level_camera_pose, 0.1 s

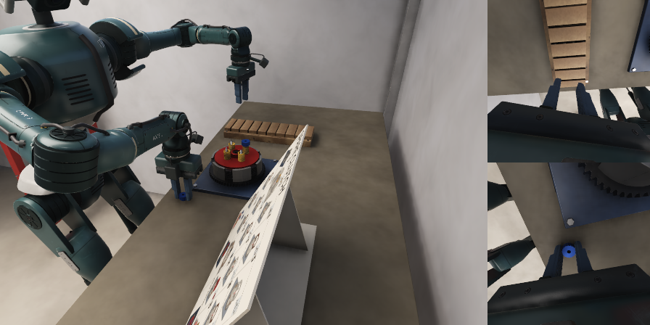R -180 516 688, -1 100 -1, 96 0 -29, 23. L -18 394 1094, 0 100 0, -56 0 -83, 30. Base. Camera 531, -2 52 85, 100 3 0
R455629422499600499596500471023 L496598524500600500444500417030 B500500500

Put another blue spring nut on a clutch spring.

R455628422499600499596500471000
